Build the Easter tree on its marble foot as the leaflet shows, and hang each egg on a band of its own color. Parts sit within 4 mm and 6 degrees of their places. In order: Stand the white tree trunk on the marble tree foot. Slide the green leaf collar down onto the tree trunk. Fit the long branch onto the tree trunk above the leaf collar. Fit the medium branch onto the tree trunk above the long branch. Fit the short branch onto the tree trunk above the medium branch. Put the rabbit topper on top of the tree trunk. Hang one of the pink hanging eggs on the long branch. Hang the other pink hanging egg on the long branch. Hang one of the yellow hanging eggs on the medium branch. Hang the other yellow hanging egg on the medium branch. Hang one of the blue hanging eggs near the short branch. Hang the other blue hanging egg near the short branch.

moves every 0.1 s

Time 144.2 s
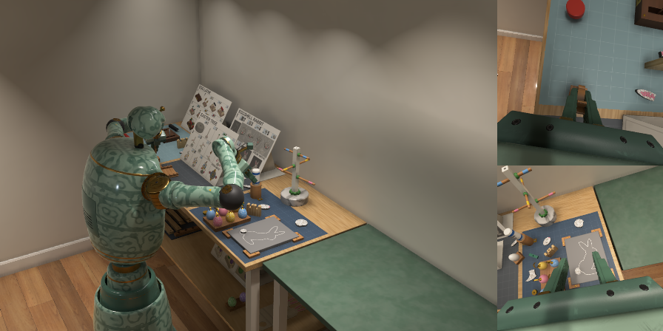C526 R504769778551580531551500414046e484742691 L367827986482591537590501543012e336761908

L511466504495487503500
L512467500495484503500
L508466495496482503500
L503467489497481503500
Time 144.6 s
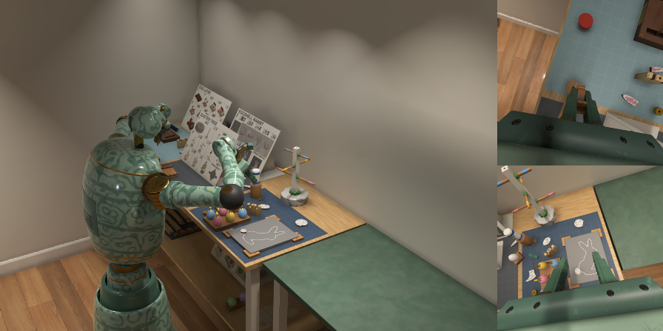C526 R504769778551580531551500414046e484742691 L372812986471592526578507562012e350758910

L499470482499482503500
L496475477501483502500
L494481476502484501500
L494489480502488501500
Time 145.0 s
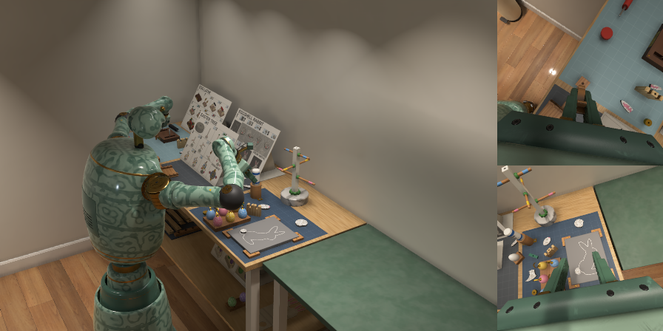C526 R504769778551580531551500414046e484742691 L371802979464591520562507578012e346754910

L496495487501493501500
L498498494
hold
L500500499500499500500
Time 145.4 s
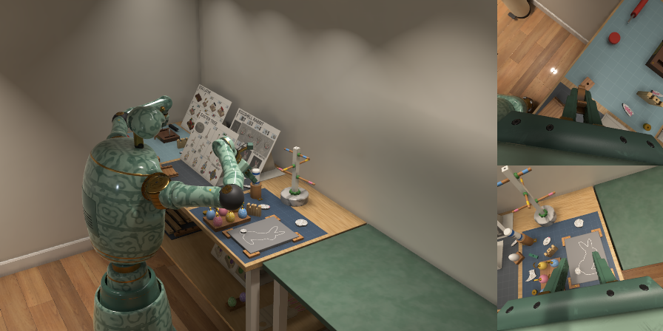C526 R504769778551580531551500414046e484742691 L370799974462590518555506584012e344754909

hold
hold
hold
R499495499e499497500 L499495499e499495499
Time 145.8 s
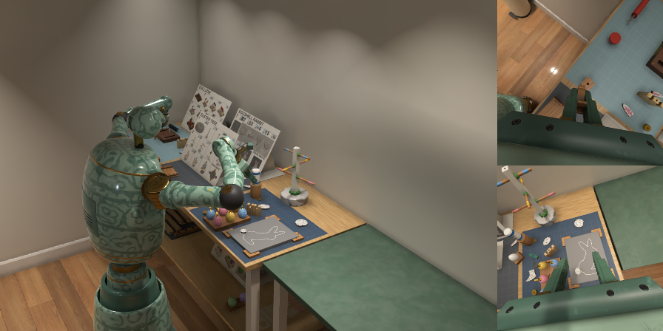C526 R504769778551580531551500414046e484742691 L370799974461590518554506584012e344754909

R499489499e498492500 L499489499e500493498
R498483499e497485500 L499483499500500499500e501489498
R498478499500500499500e496481500 L498478500e502486497
R499473499e496478500 L499473500e503483497
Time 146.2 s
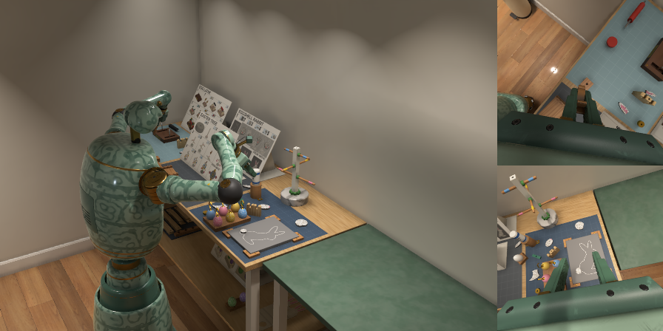C526 R503760777552580531551500414046e483736691 L370791974462591518554506584012e344749909

R500474499e496479500 L500475499e504482497
R500478500e496480500 L500478500e504482497
R500482500e496482500 L500482500e503484497
R499483500e497484499 L500483500e503487497
